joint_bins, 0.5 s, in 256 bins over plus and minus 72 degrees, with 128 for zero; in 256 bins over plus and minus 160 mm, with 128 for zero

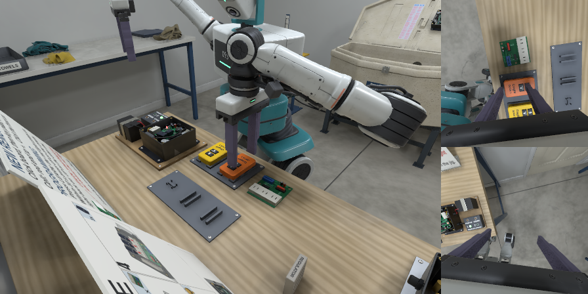R joints 141 27 -113 81 -47 100 -132, 440 -159 1103, 0 0 -100, 0 -100 0, 128. L joints -32 90 62 135 -67 110 -19, 264 351 944, 0 0 -100, 93 37 0, 62. Torso joints 255. Base. Camera 517 820 1319, -32 -77 -55, -92 40 -2

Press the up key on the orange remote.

128 128 128 128 128 128 128 255 127 127 126 129 125 126 126 124 128 128 128 128
